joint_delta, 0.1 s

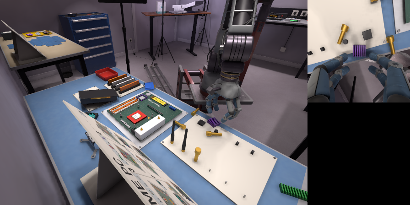R joints 18 6 129 4 43 131, 689 -108 46, 5 3 -100, -88 -47 -6, 50, tips 19 -33 146, 18 33 147, -18 33 147, -18 -33 146. Torso joints 260. Base. Camera 1159 -365 439, -81 -1 -59, -1 100 -1

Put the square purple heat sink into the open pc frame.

R487528495467495555501t500500500i500500499m500500500r500500500 B500500500
